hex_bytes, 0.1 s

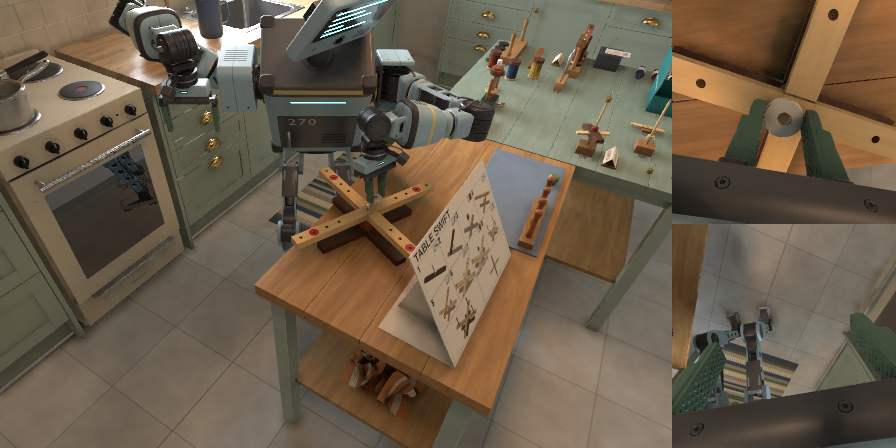R -357 595 1038, 0 100 0, -100 0 -6, 110. L 132 752 965, 10 99 -12, -77 0 -64, 32. Base. Camera 1661, 2 67 75, 100 -3 0

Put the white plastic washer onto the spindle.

8008008008008008000007DE831834800800800FFF800800800
